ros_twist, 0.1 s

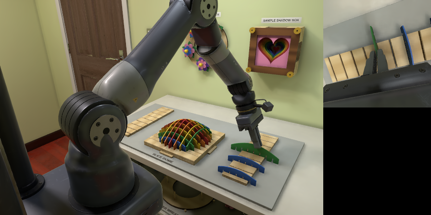R 577 -181 64, 0 -37 -93, -100 -1 1, 6. Base. Camera -180 -404 518, 69 61 -38, 64 -76 -5

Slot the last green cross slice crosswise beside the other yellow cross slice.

twist: {linear: {x: 0.000, y: 0.000, z: 0.000}, angular: {x: 0.00, y: 0.00, z: 0.00}}
gripper: {position: 0.000}
cmd_vel: {linear: {x: 0.000, y: 0.000}, angular: {z: 0.00}}
